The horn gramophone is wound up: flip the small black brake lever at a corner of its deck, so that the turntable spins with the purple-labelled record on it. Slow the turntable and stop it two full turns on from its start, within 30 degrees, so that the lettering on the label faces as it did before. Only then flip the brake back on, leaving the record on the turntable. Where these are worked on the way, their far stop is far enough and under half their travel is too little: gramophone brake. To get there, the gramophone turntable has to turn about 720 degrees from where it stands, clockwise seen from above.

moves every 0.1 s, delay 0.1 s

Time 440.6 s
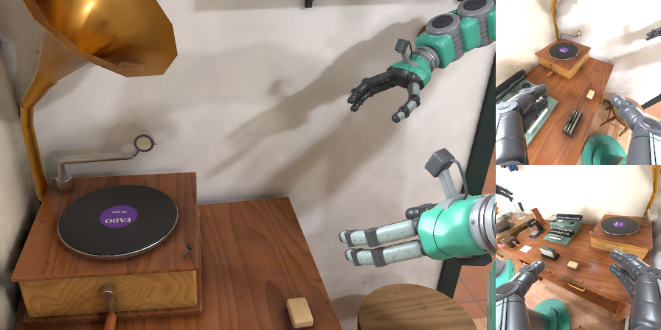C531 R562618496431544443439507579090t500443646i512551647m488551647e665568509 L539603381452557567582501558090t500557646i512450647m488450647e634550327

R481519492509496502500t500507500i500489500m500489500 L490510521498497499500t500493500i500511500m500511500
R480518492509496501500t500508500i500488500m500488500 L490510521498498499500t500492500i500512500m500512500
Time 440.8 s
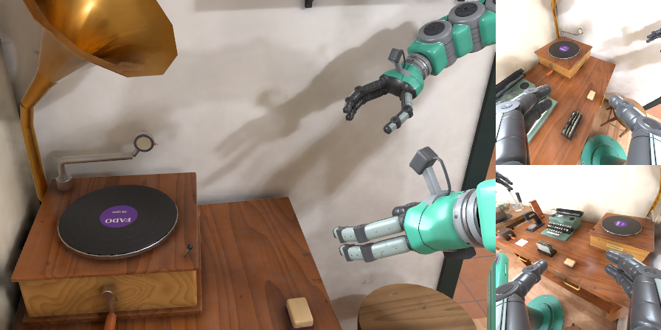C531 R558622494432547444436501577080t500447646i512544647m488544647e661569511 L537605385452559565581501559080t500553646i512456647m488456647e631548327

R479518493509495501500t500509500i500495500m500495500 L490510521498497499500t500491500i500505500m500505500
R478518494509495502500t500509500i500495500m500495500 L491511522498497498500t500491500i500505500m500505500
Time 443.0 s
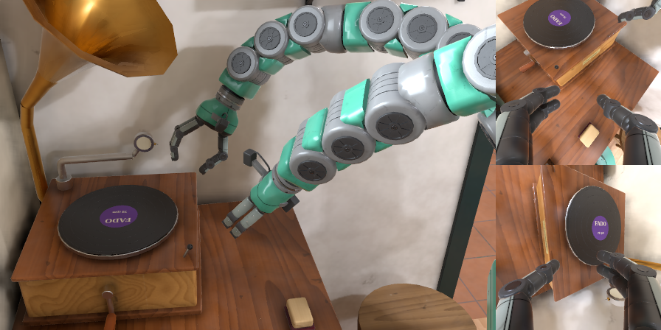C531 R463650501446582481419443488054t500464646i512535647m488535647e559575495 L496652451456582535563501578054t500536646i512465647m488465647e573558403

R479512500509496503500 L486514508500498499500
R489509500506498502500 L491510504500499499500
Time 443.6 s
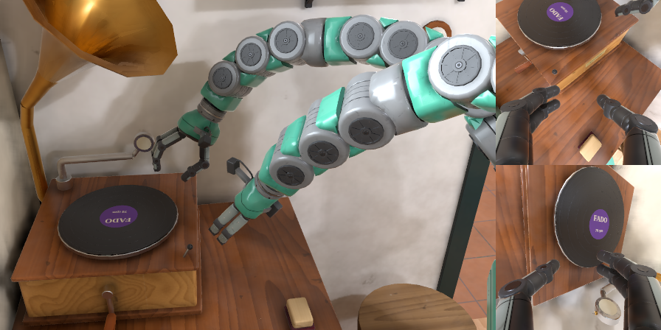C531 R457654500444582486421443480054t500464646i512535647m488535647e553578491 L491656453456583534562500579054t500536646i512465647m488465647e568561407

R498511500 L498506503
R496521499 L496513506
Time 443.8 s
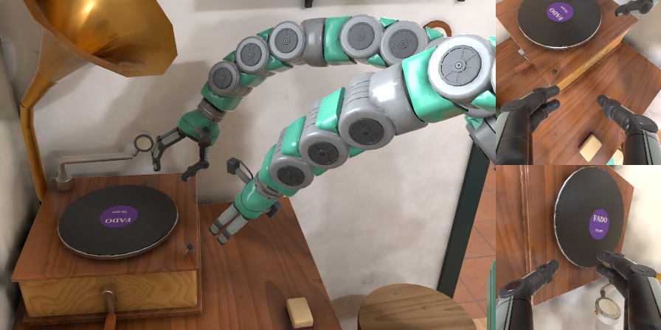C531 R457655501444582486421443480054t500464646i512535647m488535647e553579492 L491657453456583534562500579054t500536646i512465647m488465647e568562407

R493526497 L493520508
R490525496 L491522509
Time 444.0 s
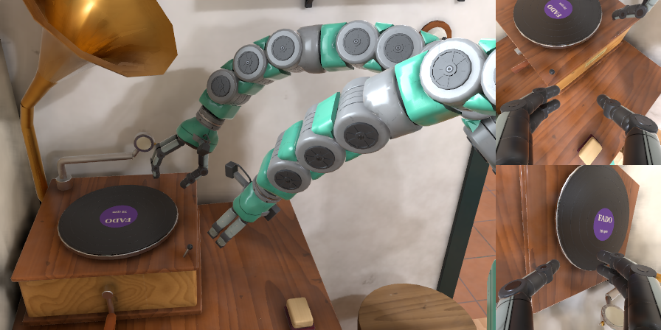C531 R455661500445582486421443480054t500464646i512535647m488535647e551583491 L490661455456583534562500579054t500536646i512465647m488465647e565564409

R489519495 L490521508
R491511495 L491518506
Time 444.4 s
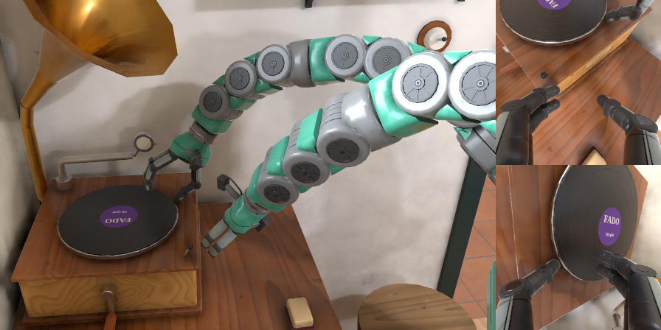C531 R451667498444582486421443480054t500464646i512535647m488535647e546587489 L486669458456583534562500579054t500536646i512465647m488465647e558569412

R495500496
hold
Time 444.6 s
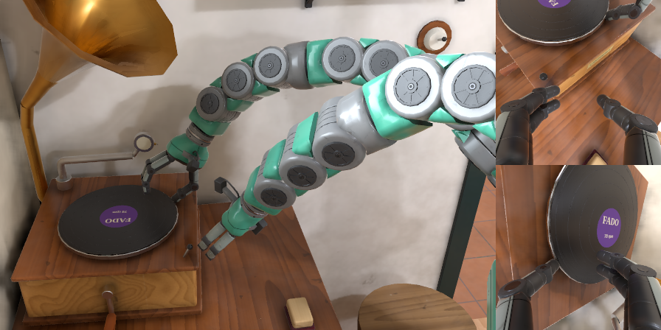C531 R450667497445582486420443480056t500462646i512535647m488535647e546587489 L485670458456583534562500579054t500536646i512465647m488465647e557569412

hold
Rt500503500 L499500500
R499500499
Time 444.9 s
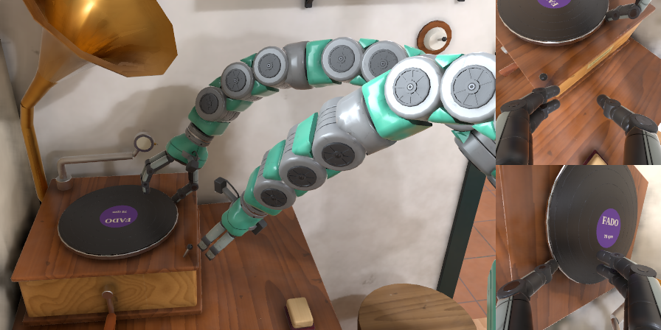C531 R450667497445582486420443480056t500461646i512535647m488535647e545587489 L485670458456583534562500579054t500536646i512465647m488465647e557569412

Rt500504500
R504500503 L495499500
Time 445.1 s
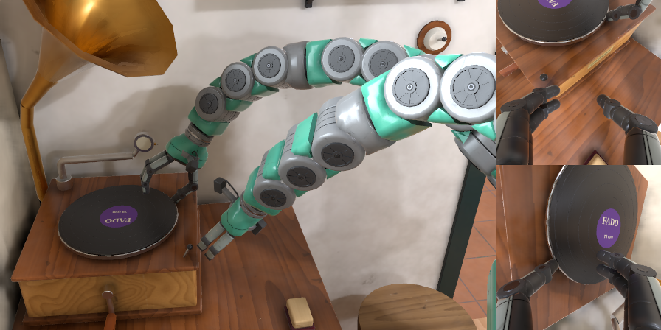C531 R450667497445582486420443479056t500462646i512535647m488535647e545587489 L485670458456583534562500579054t500536646i512465647m488465647e557569412

R514500509t500505500 L486498499
R517499511 L480499499
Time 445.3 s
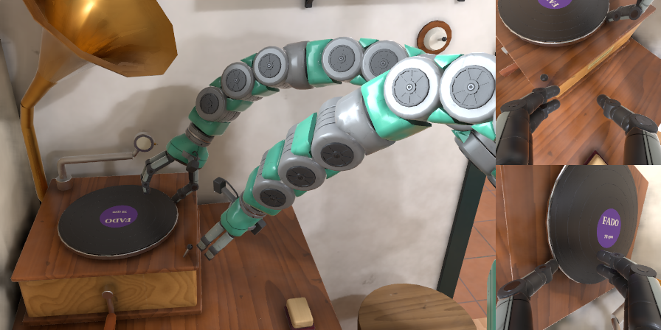C531 R452667498444582486421443480054t500464646i512535647m488535647e548586490 L483669458456583534562500579054t500536646i512465647m488465647e555570412

Rt500499500 L482501498
L489500498
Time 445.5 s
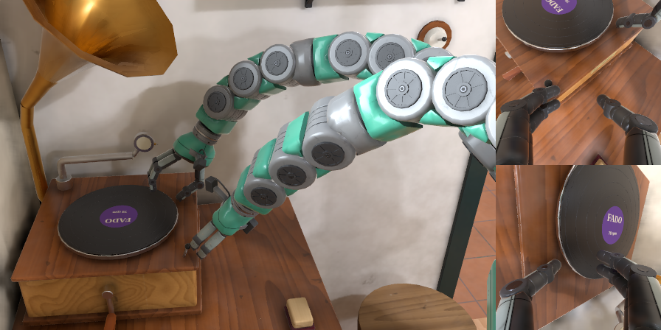C531 R455666500444582486421442480052t500466646i512535647m488535647e550585492 L479669458456583534562500579054t500536646i512465647m488465647e552571412

R498501499 L497495499
R497500498 L499488503
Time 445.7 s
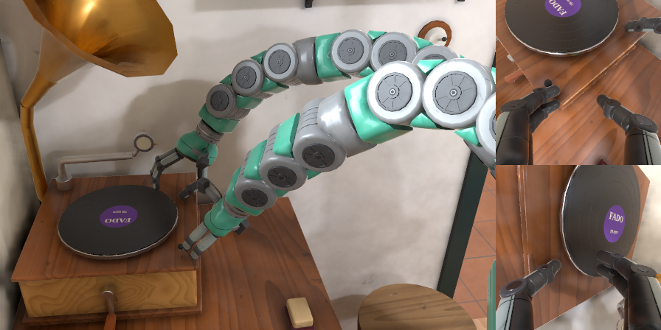C531 R455666500444582486421442480053t500464646i512535647m488535647e550586492 L477669457456583534562500579054t500536646i512465647m488465647e552571411

R497500498 L495482509
R497500498 L488481510
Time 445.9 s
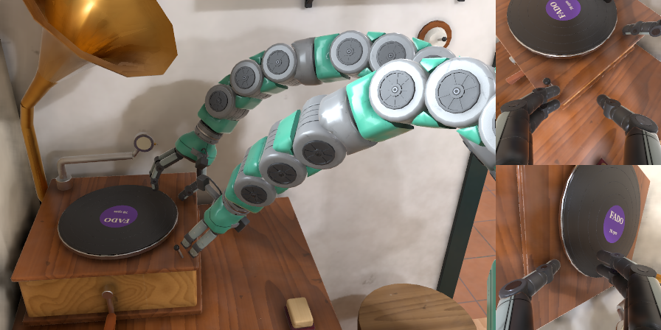C531 R454666500444582486421442480054t500464646i512535647m488535647e549586492 L477666458456583534562500579054t500536646i512465647m488465647e553570412

R497500498 L484486505
R497500498 L480493499
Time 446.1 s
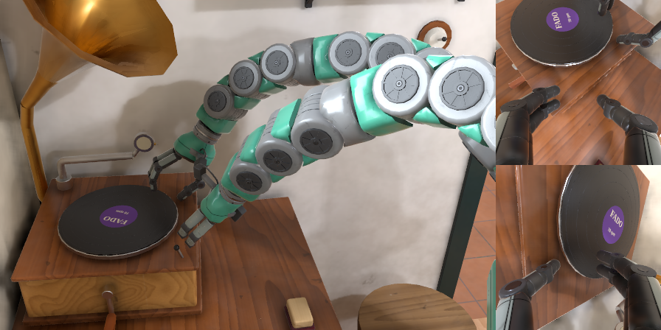C531 R454666499444582486421443480054t500464646i512535647m488535647e549586491 L474662460456583534562500579054t500536646i512465647m488465647e552570413

R497501499 L478496499
R498501499 L479501498
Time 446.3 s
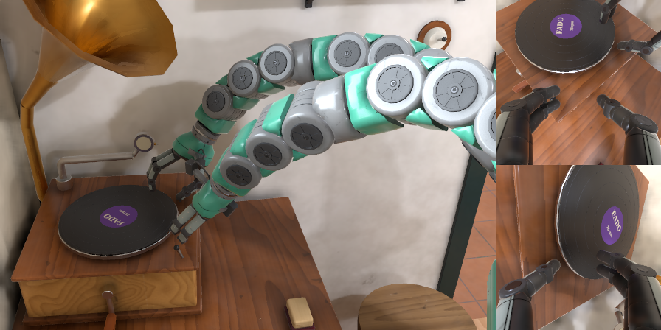C531 R453666499444582486421443480054t500464646i512535647m488535647e548586491 L470661460456583534562500579054t500536646i512465647m488465647e548571412

R499500499 L482507497
L488511499
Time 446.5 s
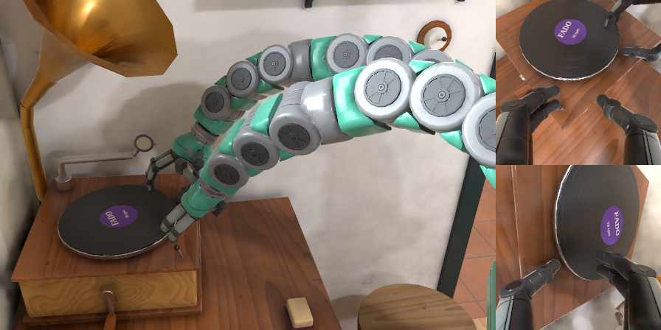C531 R453667499444582486421443480054t500464646i512535647m488535647e548586491 L465661459456583534562500579054t500536646i512465647m488465647e544572411

L495514500
L500511500
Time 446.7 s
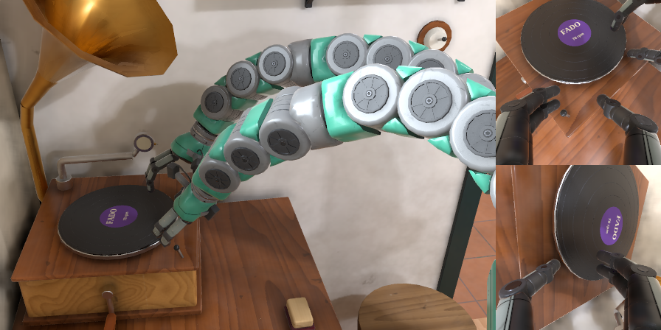C531 R453666499444582486421443480054t500464646i512535647m488535647e548586491 L463664459456583534562500579054t500536646i512465647m488465647e542574411

L501505500
hold
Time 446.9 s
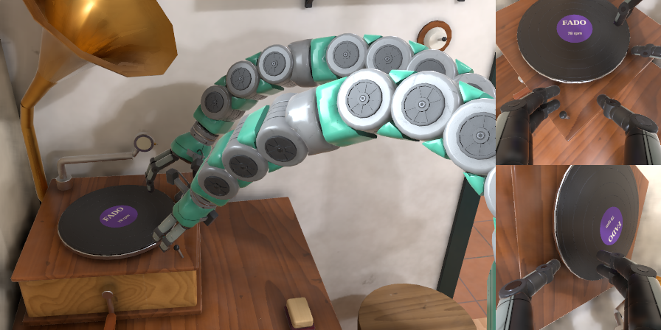C531 R453666499444582486421443480054t500464646i512535647m488535647e548586491 L463666459456583534562500579054t500536646i512465647m488465647e542574412

hold
hold
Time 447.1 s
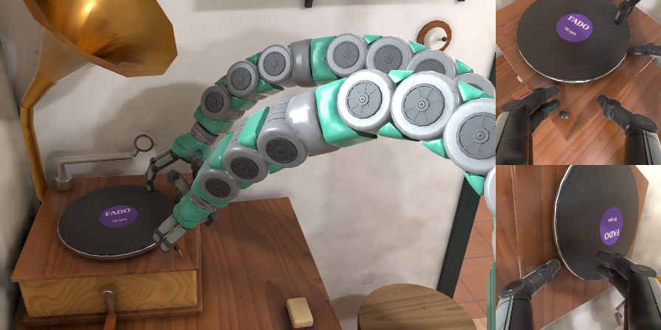C531 R453666499444582486421443480054t500464646i512535647m488535647e548586491 L463666459456583534562500579054t500536646i512465647m488465647e542574412

hold
hold
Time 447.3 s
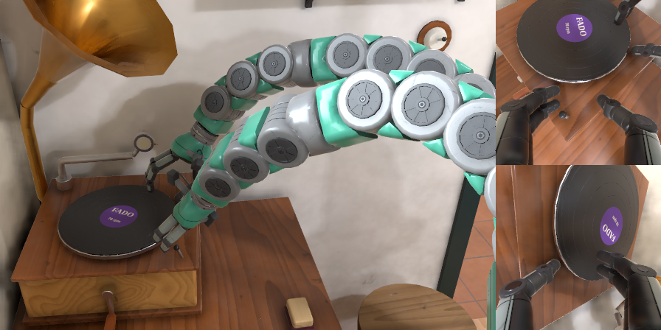C531 R453666499444582486421443480054t500464646i512535647m488535647e548586491 L463666459456583534562500579054t500536646i512465647m488465647e542574412

hold
hold
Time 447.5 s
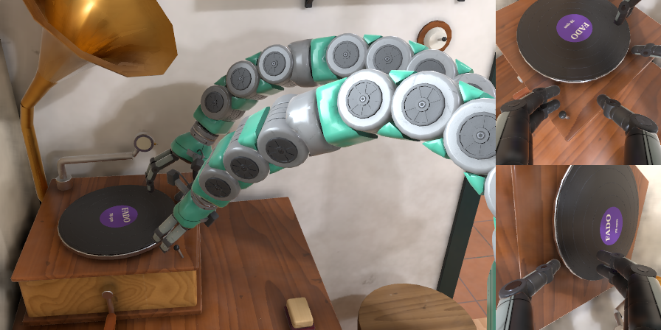C531 R453666499444582486421443480054t500464646i512535647m488535647e548586491 L463666459456583534562500579054t500536646i512465647m488465647e542574412

hold
hold
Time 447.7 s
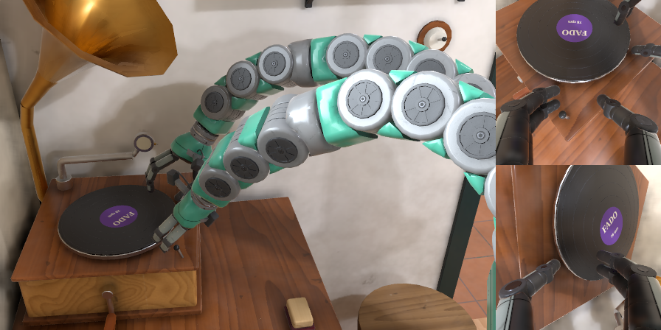C531 R453666499444582486421443480054t500464646i512535647m488535647e548586491 L463666459456583534562500579054t500536646i512465647m488465647e542574412

hold
hold
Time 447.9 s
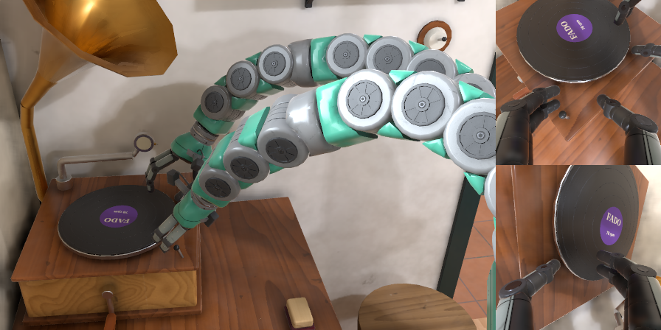C531 R453666499444582486421443480054t500464646i512535647m488535647e548586491 L463666459456583534562500579054t500536646i512465647m488465647e542574412

R499500499
R498500499
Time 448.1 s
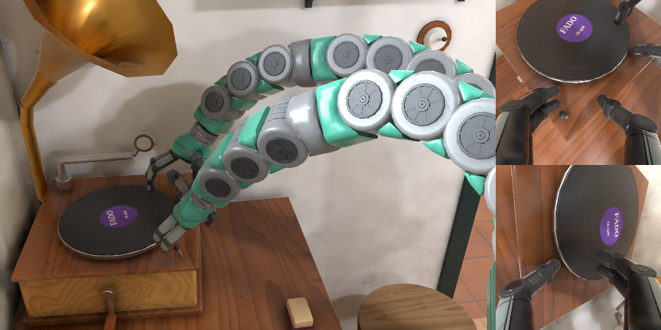C531 R453666499444582486421443480054t500464646i512535647m488535647e548586490 L463666459456583534562500579054t500536646i512465647m488465647e542574412

R497500498
R496500497
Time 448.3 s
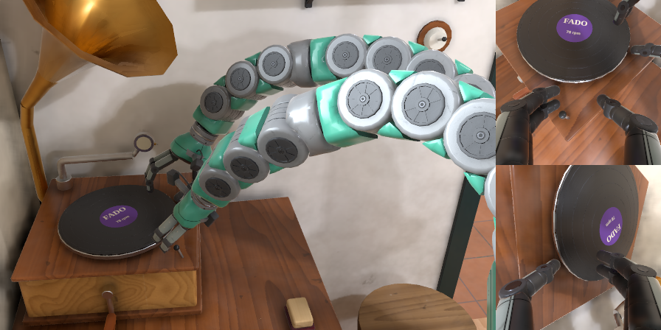C531 R452666498444582486421443480054t500464646i512535647m488535647e547587490 L463666459456583534562500579054t500536646i512465647m488465647e542574412

R493500495
R493500495
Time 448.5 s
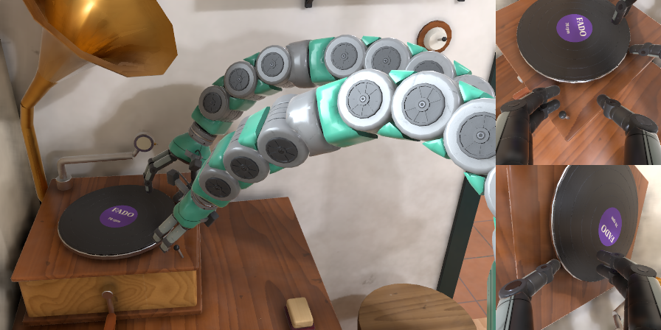C531 R451667498444582486421443480054t500464646i512535647m488535647e546587489 L463666459456583534562500579054t500536646i512465647m488465647e542574412

hold
hold
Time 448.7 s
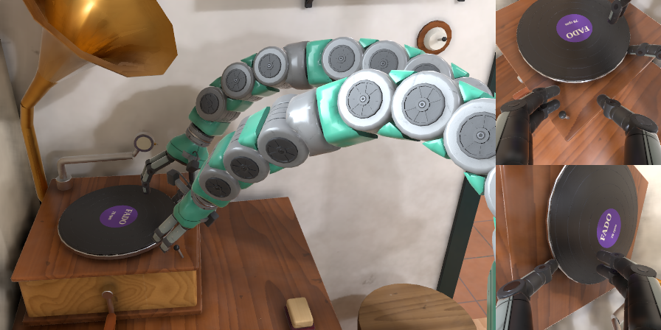C531 R450667497445582486420443480058t500460646i512535647m488535647e545587489 L463666459456583534562500579054t500536646i512465647m488465647e542574412

Rt500505500
Rt500506500
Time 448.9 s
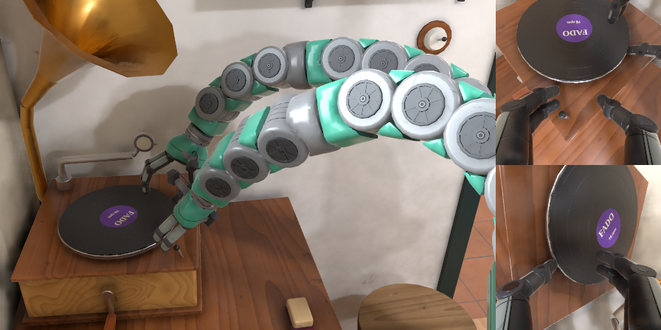C531 R450667497445582486420443480058t500460646i512535647m488535647e545587489 L463666459456583534562500579054t500536646i512465647m488465647e542574412

Rt500507499
Rt500508499
hold
R497499498t500508499
Rt500509499
hold
R504499500t500510499
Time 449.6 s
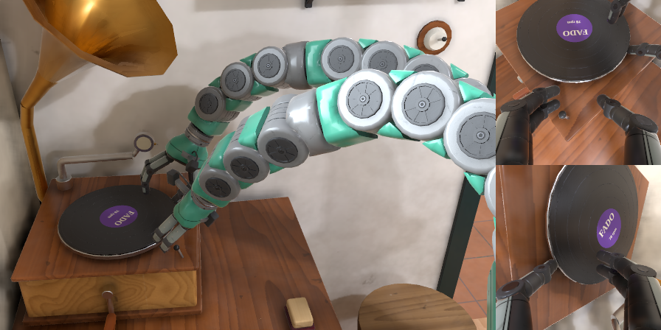C531 R450667497445582486420443479057t500460645i512535647m488535647e545587489 L463666459456583534562500579054t500536646i512465647m488465647e542574412

R517499504t500511499
R520499505
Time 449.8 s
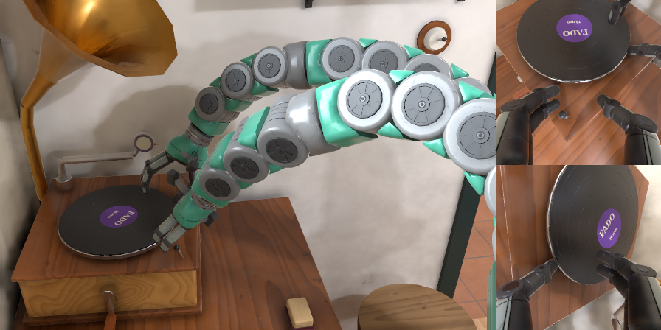C531 R452667497445582486421443479053t500465645i512535647m488535647e548586490 L463666459456583534562500579054t500536646i512465647m488465647e542574411

Rt500501500
R500500499t500495501
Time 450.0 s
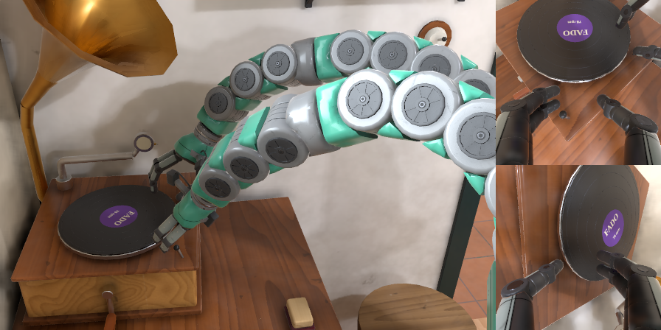C531 R456666498444582486421442480047t500470644i512535647m488535647e551584492 L463666459456583534562500579054t500536646i512465647m488465647e542574411

R496500498t500494501
R496500498t500495501 L499500500
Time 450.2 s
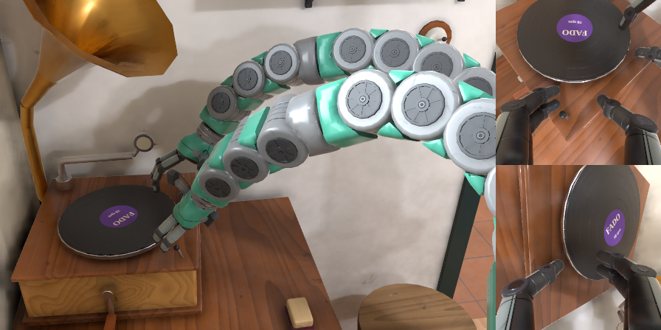C531 R456666498444582486421442480050t500468645i512535647m488535647e550585491 L463666459456583534562500579054t500536646i512465647m488465647e542574412

R495501497
R492500495
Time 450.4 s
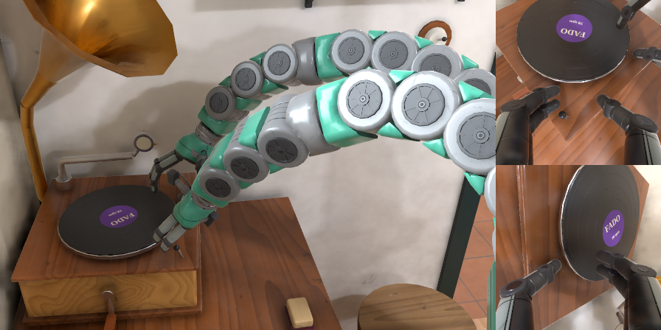C531 R455666498444582486421443480053t500465646i512535647m488535647e549585491 L463666459456583534562500579054t500536646i512465647m488465647e542574412

R488500493
R489500494
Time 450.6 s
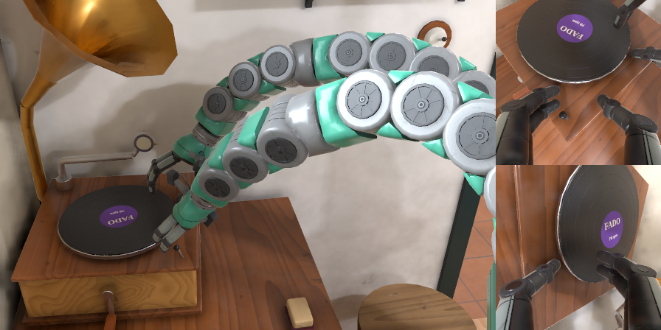C531 R453666496444582486421443480053t500464646i512535647m488535647e547586489 L463666459456583534562500579054t500536646i512465647m488465647e542574412

hold
hold
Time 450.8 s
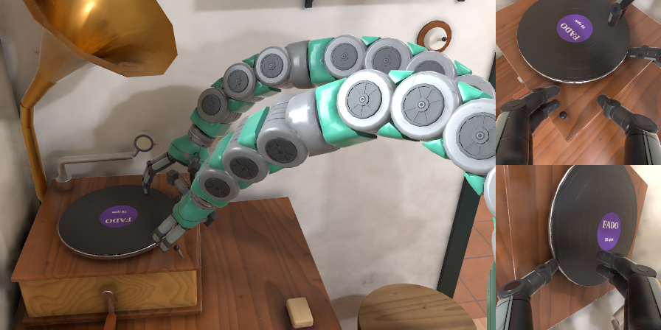C531 R451666496445582486420443480057t500460646i512535647m488535647e546586488 L463666459456583534562500579054t500536646i512465647m488465647e542574412

Rt500505499 L500500500
hold
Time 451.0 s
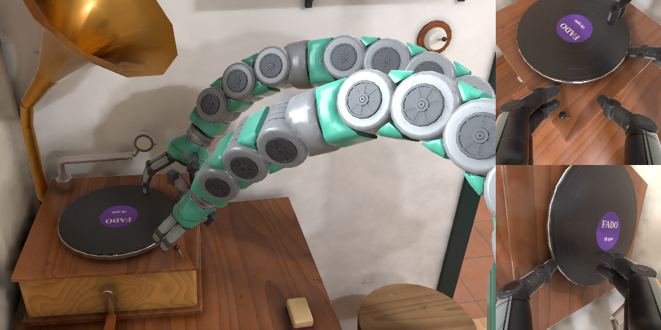C531 R451666496445582486420443480058t500460645i512535647m488535647e546586488 L463666459456583534562500579054t500536646i512465647m488465647e542574412

Rt500506499
Rt500507500
Rt500508500 L504500501
Rt500509500 L510499501
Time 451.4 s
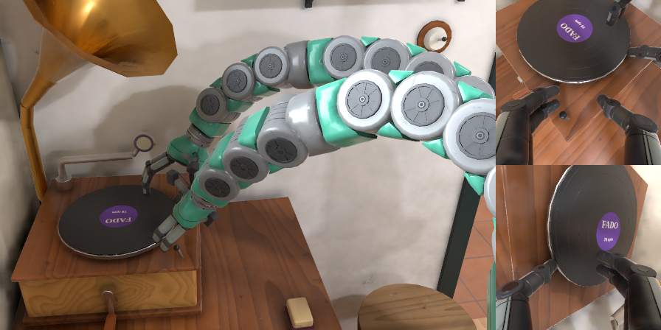C531 R451666496445582486420443480058t500460645i512535647m488535647e546586488 L463666459456583534562500579054t500536646i512465647m488465647e542574412

L515499501
Rt500509499 L518500501
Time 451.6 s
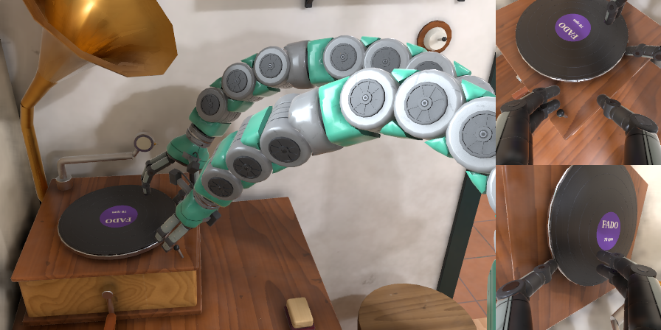C531 R451666496445582486420443480057t500461646i512535647m488535647e546586488 L466665460456583535562500579054t500536646i512465647m488465647e545573412

R498500498t500510499 L516501501
L508500501
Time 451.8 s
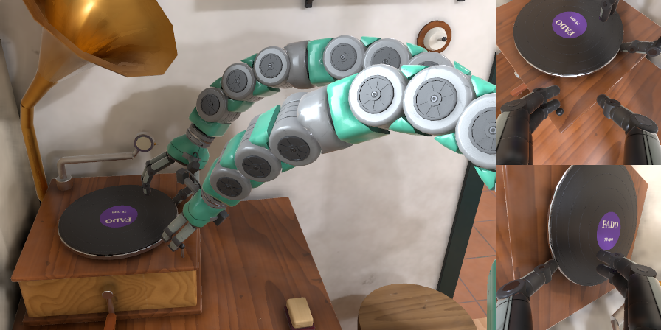C531 R451666496445582486420443480057t500461646i512535647m488535647e546586488 L470666460456583535562500579054t500536646i512465647m488465647e548572412

Rt500510499 L502500501
Rt500511499
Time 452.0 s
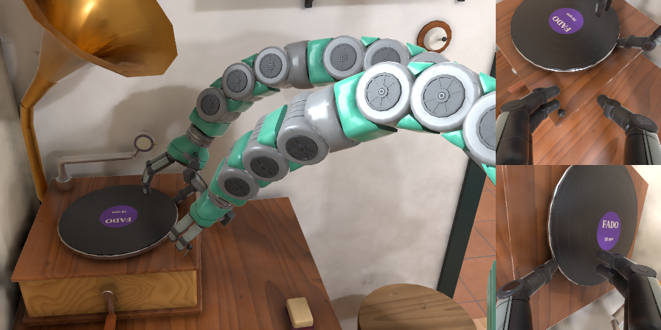C531 R451666496445582486420443479056t500461645i512535647m488535647e546586488 L471666460456583534562500579054t500536646i512465647m488465647e548572413

hold
R500499499t500504500i500507500m500507500 L500496500t500505500i500494500m500495500
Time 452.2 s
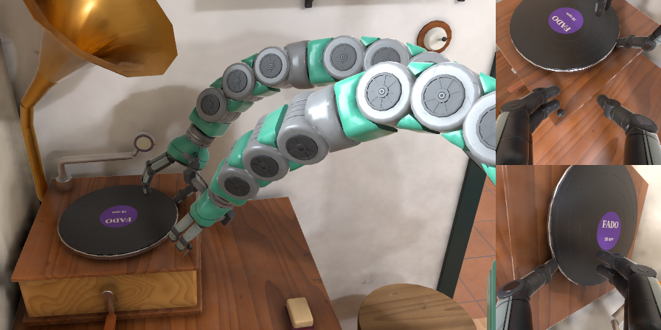C531 R451667496445582486420443479056t500462645i512535647m488535647e546586488 L471666460456583534562500579054t500536646i512465647m488465647e548572413

R503498500t500497500i500513500m500513500 L500490500t500511500i500489500m500489500
R509496503t500489501i500516500m500516500 L501481498t500516500i500484500m500484500
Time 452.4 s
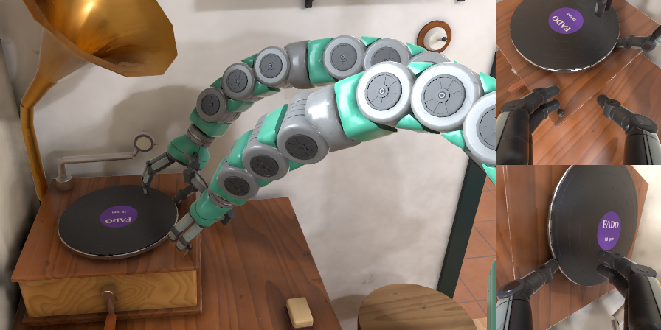C531 R451666496445582486420443479059t500462646i512538647m488538647e547586489 L471665460456583534562500579058t500538646i512463647m488463647e549571412

R517493506t500487500 L504471496
R523490507t500488500 L509465493
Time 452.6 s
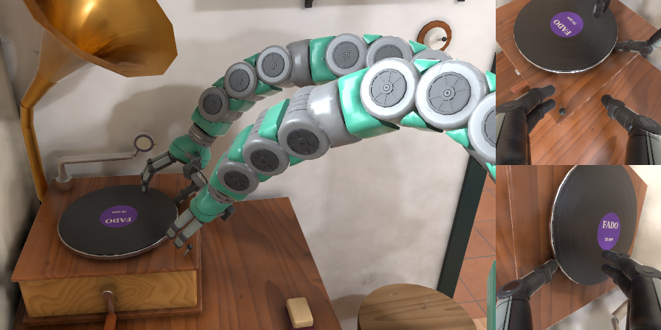C531 R454665497444582486421443480075t500456646i512548647m488548647e550584490 L471660459456583534562500579078t500548646i512453647m488453647e551568411

R525488505 L515464490
R526486503 L521467487
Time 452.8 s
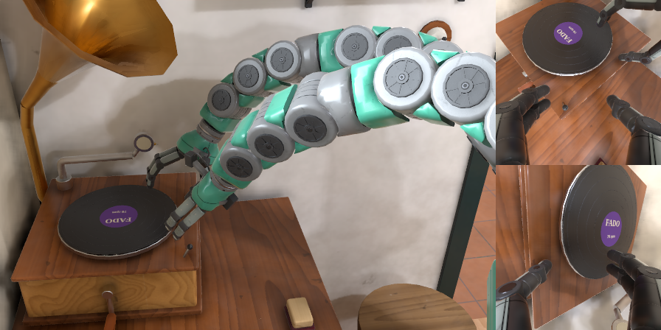C531 R459663498444582486421442480085t500449646i512551647m488551647e555580493 L474652458456583535562500579086t500552646i512449647m488449647e556563408

R526485501 L525468485i500499500
R526486499 L527473484
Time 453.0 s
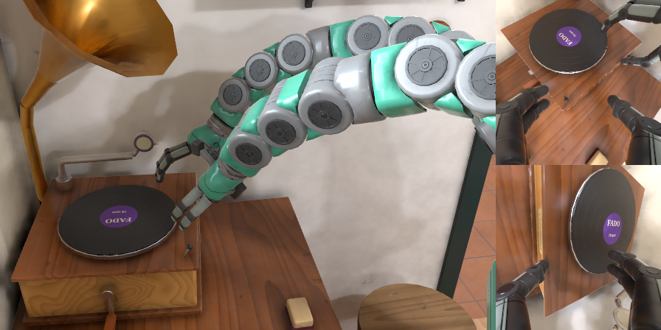C531 R464660499444582486421442480087t500447646i512551647m488551647e561576494 L478645455456583535562500579087t500553646i512449647m488449647e563559405

R523485498 L528477483
R519489496 L525483486
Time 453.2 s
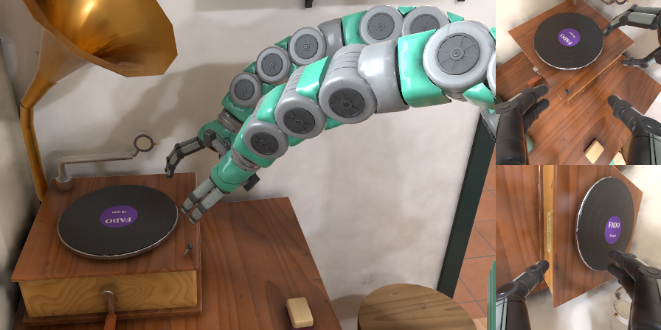C531 R470657498444581486421442480087t500447646i512552647m488552647e566573495 L484639451455582535562500579087t500553646i512448647m488449647e569555402

R514491497 L518488490
R507494499 L510493494
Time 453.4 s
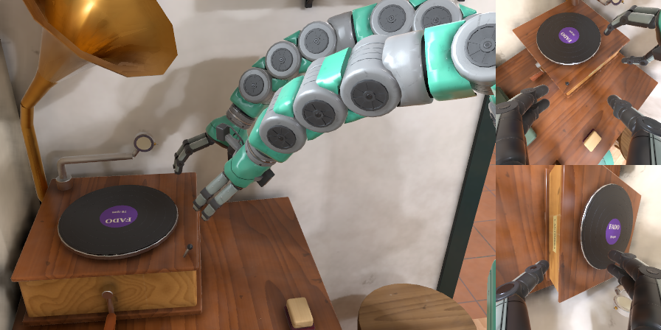C531 R474655497444582486421442480087t500447646i512552647m488552647e569570495 L489636448456583535562500579087t500553646i512448647m488449647e574552400

L504498497
hold
